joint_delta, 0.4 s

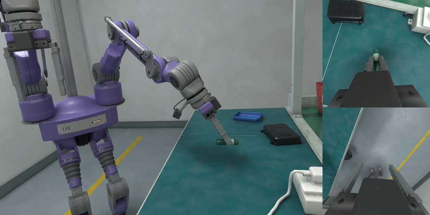R joints -2 39 72 0 82 22, 608 -157 284, 0 0 -100, -34 -94 0, 80. L joints 4 52 108 -23 64 66, 698 309 58, 30 38 -87, 87 -48 9, 18. Torso joints 284. Camera 1235 -172 365, -86 44 -25, 47 87 -11

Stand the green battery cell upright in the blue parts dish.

L590441482673502480497
